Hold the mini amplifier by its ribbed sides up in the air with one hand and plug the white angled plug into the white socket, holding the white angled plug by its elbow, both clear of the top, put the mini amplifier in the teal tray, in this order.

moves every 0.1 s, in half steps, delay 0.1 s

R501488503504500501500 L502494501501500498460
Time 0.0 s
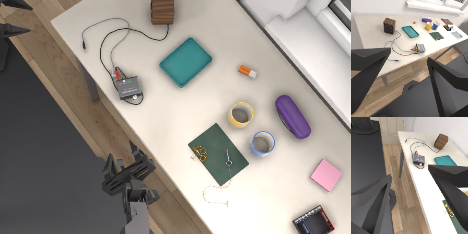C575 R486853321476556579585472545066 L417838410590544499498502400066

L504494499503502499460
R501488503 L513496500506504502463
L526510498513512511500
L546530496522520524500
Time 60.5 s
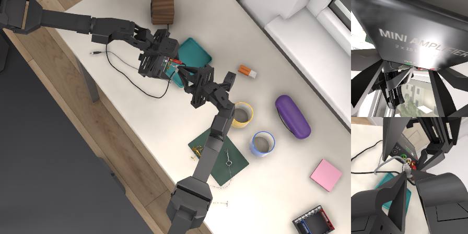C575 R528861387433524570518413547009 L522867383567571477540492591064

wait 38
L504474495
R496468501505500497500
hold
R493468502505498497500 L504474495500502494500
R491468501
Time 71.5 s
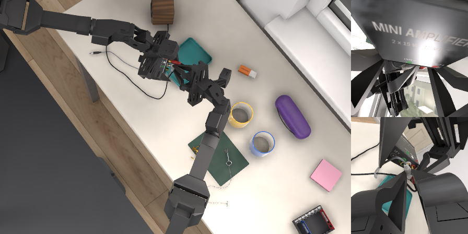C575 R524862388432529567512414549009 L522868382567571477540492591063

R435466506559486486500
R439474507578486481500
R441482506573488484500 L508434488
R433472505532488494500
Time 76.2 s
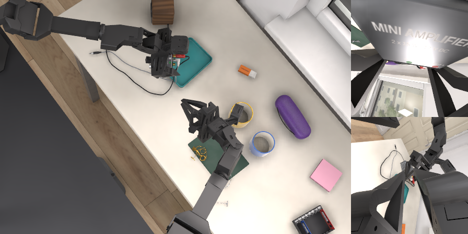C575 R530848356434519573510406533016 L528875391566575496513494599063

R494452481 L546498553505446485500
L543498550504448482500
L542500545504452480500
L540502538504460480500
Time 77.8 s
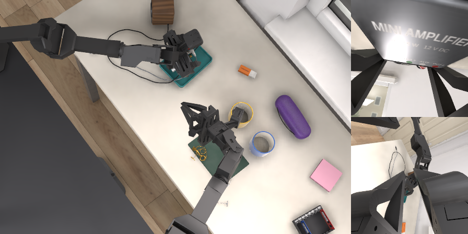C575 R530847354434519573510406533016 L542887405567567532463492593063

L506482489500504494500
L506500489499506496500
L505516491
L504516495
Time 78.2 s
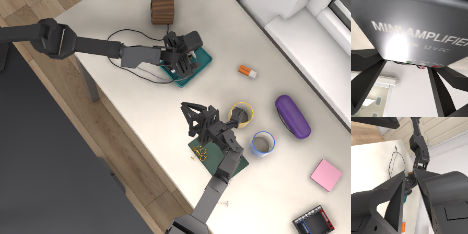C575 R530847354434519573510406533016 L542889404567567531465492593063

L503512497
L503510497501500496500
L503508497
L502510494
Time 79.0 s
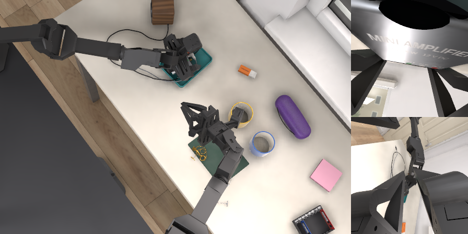C575 R530847354434519573510406533016 L542894404569566531464493593063

hold
L501494492500504500510
L503486492
L504476495499504497500
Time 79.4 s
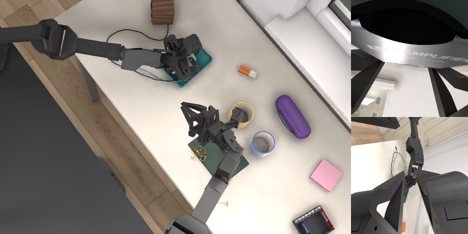C575 R530847354434519573510406533016 L542895404568566531465493593066

L508470503
L511464506
L514456509
L513450511499498496500
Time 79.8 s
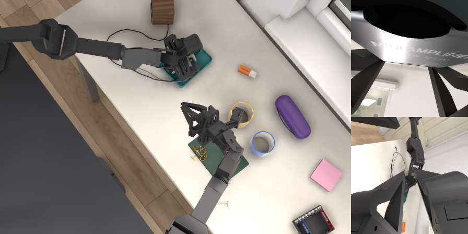C575 R530847354434519573510406533016 L543894404568567530466493594066

L508434513
L498398512499498491500
L484362511498500487500
L460334506
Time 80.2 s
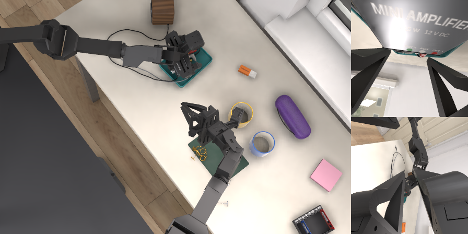C575 R530847354434519573510406533016 L542892405567568530466492594066

L441302500498502480500
L427300499
L421328497
L430364496
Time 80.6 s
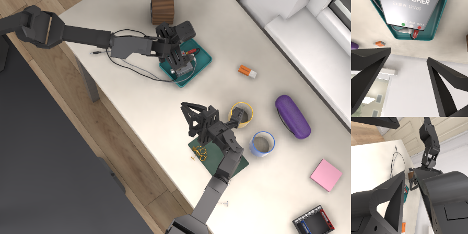C575 R530847354434519573510406533016 L534876406568567530465493594066

L446386497498502487500
L467404498
hold
hold
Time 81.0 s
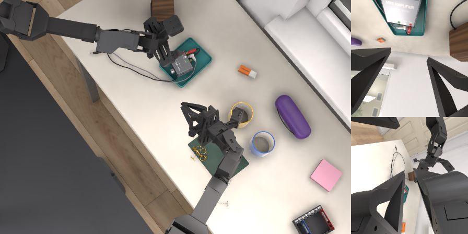C575 R530847354434519573510406533016 L526868406568567529466494594066

hold
L497430497
hold
hold
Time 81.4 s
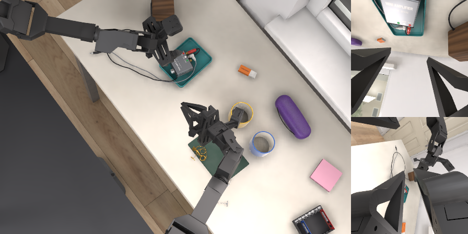C575 R530847354434519573510406533016 L526868406568567529466494594066

hold
hold
hold
hold
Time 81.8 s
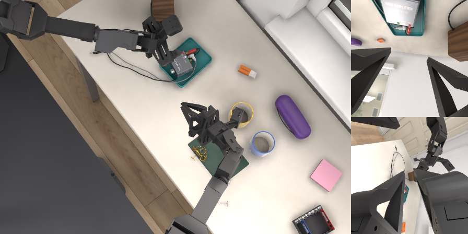C575 R530847354434519573510406533016 L525868406568567529466494594066

hold
hold
R496458492
done
